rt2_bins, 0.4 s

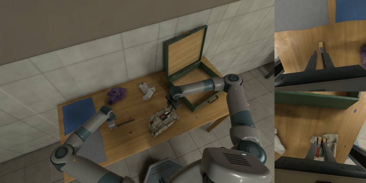R 544 -172 73, 0 0 -100, -99 -14 0, 30. L 590 306 60, 0 0 -100, 100 0 0, 27. Base. Camera 139 231 1168, 52 -16 -84, -36 -93 -4

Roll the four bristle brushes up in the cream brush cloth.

0 127 140 126 128 128 128 201 108 60 130 128 127 128 224 128 128 128
